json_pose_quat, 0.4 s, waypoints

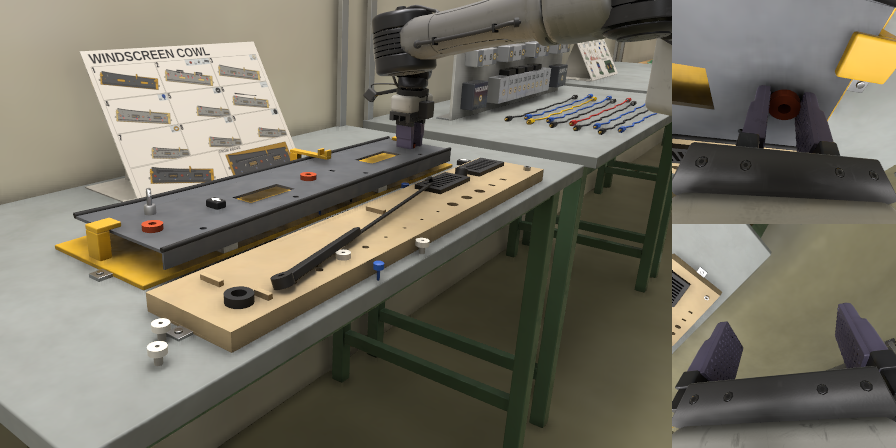R 567 -255 318, 0 0 -100, 0 -100 0, 94. L 652 199 38, 0 0 -100, 49 -87 0, 28. Base. Camera -566 878 344, 87 -36 -34, -38 -93 2
{"right": {"position": [0.567, -0.255, 0.318], "rotation": [0.000, 1.000, 0.000, 0.000], "gripper": 0.094}, "left": {"position": [0.652, 0.199, 0.038], "rotation": [0.002, -0.967, -0.255, -0.002], "gripper": 0.028}, "base": [0.000, 0.000, 0.000]}

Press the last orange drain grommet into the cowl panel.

{"right": {"position": [0.566, -0.256, 0.319]}, "left": {"rotation": [0.002, -0.967, -0.254, 0.002], "gripper": 0.043}}
